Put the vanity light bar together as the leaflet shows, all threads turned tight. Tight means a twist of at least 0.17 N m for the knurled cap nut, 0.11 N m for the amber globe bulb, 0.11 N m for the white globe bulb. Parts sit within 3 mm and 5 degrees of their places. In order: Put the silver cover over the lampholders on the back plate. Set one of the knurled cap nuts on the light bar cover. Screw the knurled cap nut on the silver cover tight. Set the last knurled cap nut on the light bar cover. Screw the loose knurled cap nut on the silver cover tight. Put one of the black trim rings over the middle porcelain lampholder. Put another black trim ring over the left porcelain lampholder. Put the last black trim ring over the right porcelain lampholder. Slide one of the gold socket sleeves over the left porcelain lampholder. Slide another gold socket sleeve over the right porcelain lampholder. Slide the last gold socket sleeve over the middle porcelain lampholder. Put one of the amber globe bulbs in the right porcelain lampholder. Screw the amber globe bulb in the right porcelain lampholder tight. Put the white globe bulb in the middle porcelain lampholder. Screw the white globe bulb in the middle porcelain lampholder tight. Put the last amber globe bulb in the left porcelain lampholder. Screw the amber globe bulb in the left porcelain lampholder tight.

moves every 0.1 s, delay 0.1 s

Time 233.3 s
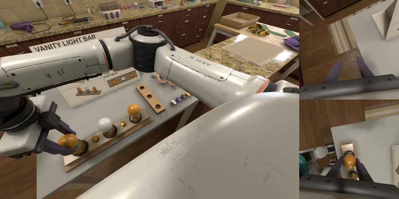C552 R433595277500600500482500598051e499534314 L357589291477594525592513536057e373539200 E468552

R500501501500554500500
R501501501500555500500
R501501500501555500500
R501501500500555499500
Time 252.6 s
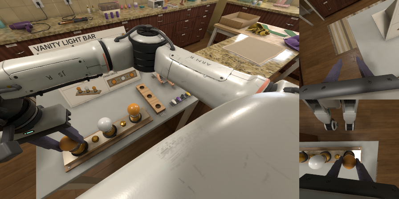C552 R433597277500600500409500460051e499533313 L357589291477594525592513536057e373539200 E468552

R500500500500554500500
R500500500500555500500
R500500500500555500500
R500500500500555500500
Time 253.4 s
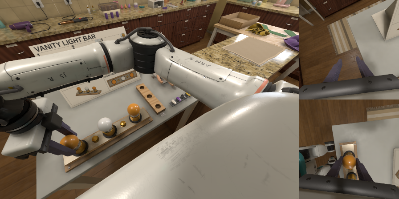C552 R433598277500600500479500598051e499534314 L357589291477594525592513536057e373539200 E468552

R500500500501555500500
R500500500501555500500
R500500500501555500500
R500500500501555500500
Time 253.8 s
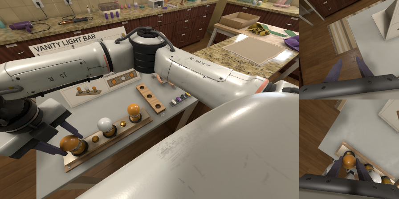C552 R433598277500600500558500582051e499534314 L357589291477594525592513536057e373539200 E468552

R500500500501554500500
R500500500500555499500
R500500500500556499500
R500500501500554500500e501503501
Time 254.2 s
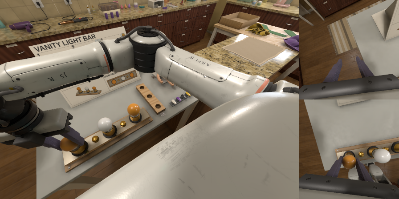C552 R433598277500600500599500514052e499534314 L357589291477594525592513536057e373539200 E468552

R500500501500540500500
R500500500500525500500
R500500500500516500500
R500500500500511500500
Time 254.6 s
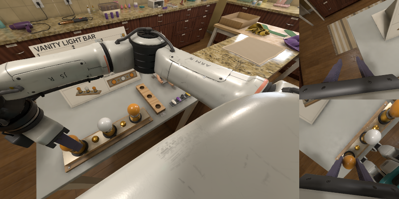C552 R433598277500600500590500457051e499535314 L357589291477594525592513536057e373539200 E468552

R500500500500508500500
R500500500500506500500
hold
hold
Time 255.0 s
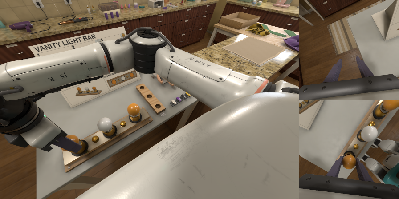C552 R433598277500600500585500448051e499535314 L357589291477594525592513536057e373539200 E468552

R500500500500502500513
hold
hold
hold
hold
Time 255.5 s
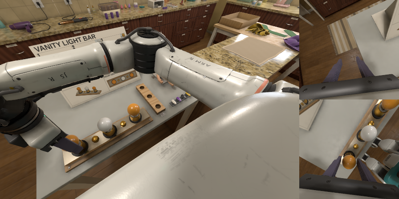C552 R433598277500600500584500446064e499534314 L357589291477594525592513536057e373539200 E468552

hold
R500491500
R500481500
R500470500501498501500
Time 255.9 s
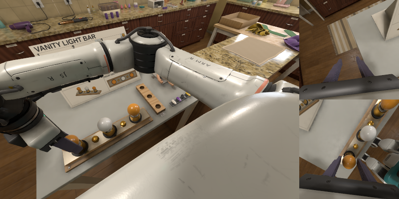C552 R433596277500600500584500445064e499534314 L357589291477594525592513536057e373539200 E468552

R501464501501496502500
R506468504501491503500
R512475507501487505500
R517481510501485506500
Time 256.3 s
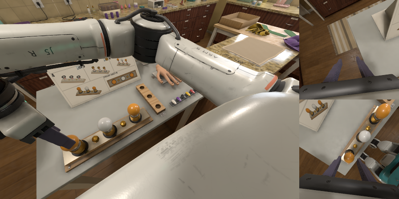C552 R434584278498600501586502449064e501527315 L357589291477594525592513536057e373539200 E468552

R520485512502485506500
R521487512503485506500
R521488512503485506500
R522490512503485505500
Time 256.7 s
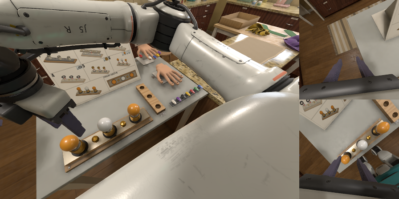C552 R443575283487599503595514473064e512524323 L357589291477594525592513536057e373539200 E468552

R522492512503486505500
R519494511503488504500
R516495509503490503500
R511496506502493502500
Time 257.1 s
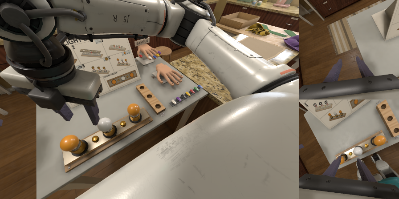C552 R452571288477597504597523494064e525525330 L357589291477594525592513536057e373539199 E468552

R507497504501496502500
R504499502501498501500
hold
hold
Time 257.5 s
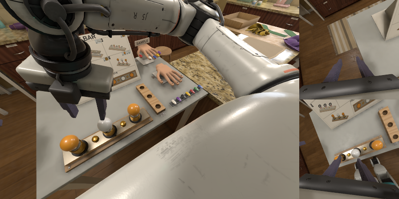C552 R455570290474596504597526502064e530525332 L357589291477594525592513536057e373539200 E468552

hold
R508498508502497499526
R517496518504494498500
R526495528506491497500
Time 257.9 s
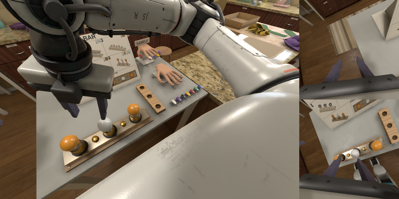C552 R457570291475597505597525505064e531525332 L357589291477594525592513536057e374539200 E468552

R534494535508488496500
R538493539509487496500e545496506
R538492541509487495500e547492503
R538492541508487494500e545494500
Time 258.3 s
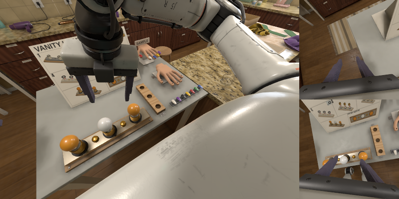C552 R471567306478597512595519523090e547524335 L357589291477594525592513536057e373539200 E468552

R538492540508487494500e543499498
R539492540509487494500e541499495
R538492540509486494500e543494491
R538492540508486493500e541497490
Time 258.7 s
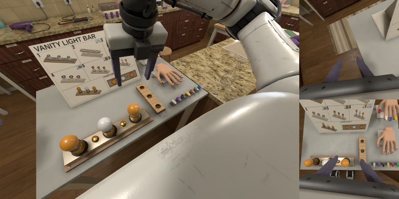C552 R488563323482596520590507544090e567522334 L357589291477594525592513536057e373539199 E468552

R538492540508487493500e536501489
R534493536507489494500
R529494530506490495500
R521496522505493496500
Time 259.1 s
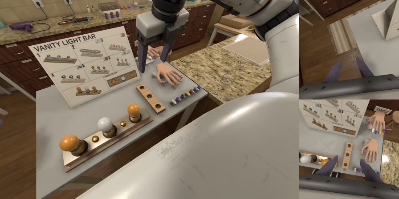C552 R504560340486595528579494560090e583522329 L357589291477594525592513536057e373539199 E468552

R513498515503496497500
R506499507502498498500
hold
R500500500
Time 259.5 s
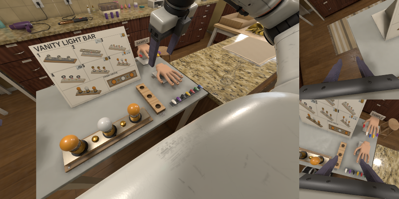C552 R511559347488594532574487566090e588524327 L357589291477594525592513536057e373539200 E468552

hold
hold
hold
hold
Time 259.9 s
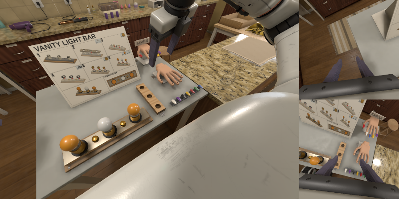C552 R511559347488594532574487566090e588524327 L357589291477594525592513536057e373539200 E468552

hold
hold
hold
hold
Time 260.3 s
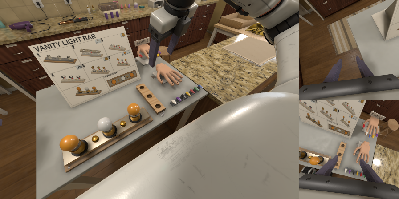C552 R511559347488594532574487566090e588524327 L357589291477594525592513536057e373539200 E468552

done
